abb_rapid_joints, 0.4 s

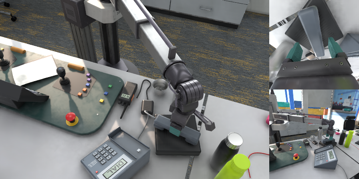R joints 30 218 222 0 -90 -36, 778 -417 108, -1 0 -100, 10 -99 0, 80. Torso joints 581. Base. Camera 920 -864 843, -39 49 -78, 78 62 0
MoveAbsJ [29.8,218.1,222.0,-0.2,-90.3,-35.8], vmax, fine, tool0;
g_MoveTo 79.7;
Set_torso [580.5];
Set_base [0.0,0.0,0.0];

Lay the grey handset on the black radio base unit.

Set_torso [628.6];
